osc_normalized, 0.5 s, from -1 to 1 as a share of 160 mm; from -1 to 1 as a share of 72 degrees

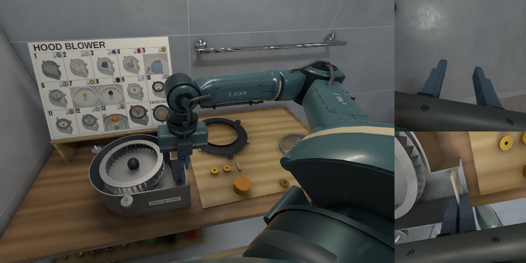R 356 -224 940, 0 3 -100, -48 -88 -3, 2. L -144 375 396, -42 -10 -90, -75 59 29, 41. Base. Head -40 40. Camera 95 -54 1313, 59 -49 -64, -64 -77 0

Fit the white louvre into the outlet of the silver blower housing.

[0.000, 0.002, -0.043, 0.000, 0.000, 0.000, 0.99, 0.000, 0.000, 0.000, 0.000, 0.000, 0.000, 0.25, 0.000, 0.000, 0.000, 0.000, 0.000]
